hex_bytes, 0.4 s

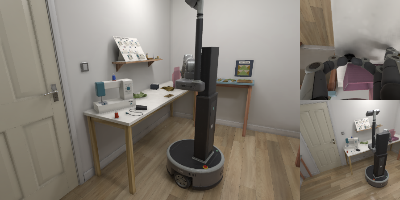R 492 509 2414, 11 91 40, -90 -8 42, 9, tips 0 -18 157, 30 109 170, 0 14 160, -30 104 172. Base. Camera 533, -1 27 96, 100 3 0

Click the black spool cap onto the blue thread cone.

9879753BF77381A6C6FFF8007D98118007F480280084C8278007C8818800800800
